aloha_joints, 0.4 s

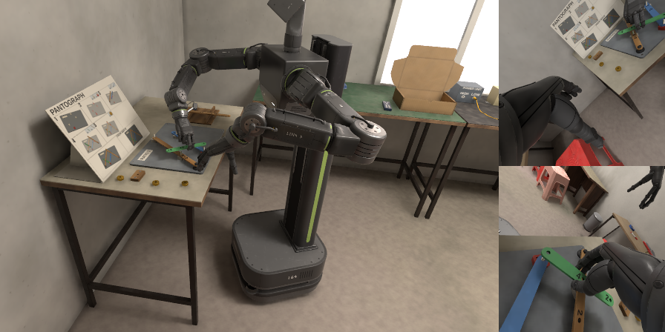R joints 82 35 -102 99 110 -47 -51, 443 -26 60, -1 0 -100, -21 98 0, 16, tips 13 24 105, 20 53 105, 6 53 105, -8 35 47, -18 35 43. L joints 127 103 -120 124 91 -62 -8, 398 372 193, 0 0 -100, -87 50 0, 81, tips 13 10 103, 18 -89 104, 3 -90 105, -11 -90 102, -24 -88 86. Torso joints 665. Base. Camera 560 1164 699, -26 -81 -52, -96 27 6
[2.213, 1.806, -2.098, 2.167, 1.596, -1.090, -0.141, 1.00, 0.013, 0.010, 0.103, 0.018, -0.089, 0.104, 0.003, -0.090, 0.105, -0.011, -0.090, 0.102, -0.024, -0.088, 0.086, 1.425, 0.607, -1.783, 1.721, 1.913, -0.825, -0.892, 0.20, 0.013, 0.024, 0.105, 0.020, 0.053, 0.105, 0.006, 0.053, 0.105, -0.008, 0.035, 0.047, -0.018, 0.035, 0.043, 0.665, 0.000, 0.000, 0.000]

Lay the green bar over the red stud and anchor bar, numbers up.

[2.213, 1.806, -2.098, 2.167, 1.596, -1.090, -0.141, 1.00, 0.013, 0.010, 0.103, 0.018, -0.089, 0.104, 0.003, -0.090, 0.105, -0.011, -0.090, 0.102, -0.024, -0.088, 0.086, 1.416, 0.608, -1.792, 1.724, 1.894, -0.803, -0.868, 0.02, 0.014, 0.033, 0.102, 0.019, 0.048, 0.104, 0.005, 0.050, 0.104, -0.008, 0.035, 0.048, -0.018, 0.035, 0.043, 0.665, 0.000, 0.000, 0.000]
